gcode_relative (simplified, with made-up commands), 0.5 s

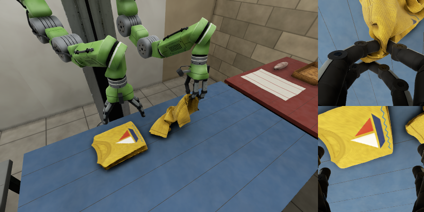R 511 90 194, 0 0 -100, 0 100 0, 126, tips 18 -74 147, 18 74 147, -18 74 147, -18 -74 147. L 512 402 223, 19 0 -98, -98 0 -19, 1, tips 18 23 145, 18 6 142, -18 -7 148, -18 2 147. Base. Camera 939 98 612, -71 23 -67, 29 96 2

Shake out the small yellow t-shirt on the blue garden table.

T2 G91 G1 X-0.7 Y10.3 Z85.1 A-0.2 B-9.4 C0.0 S0.0
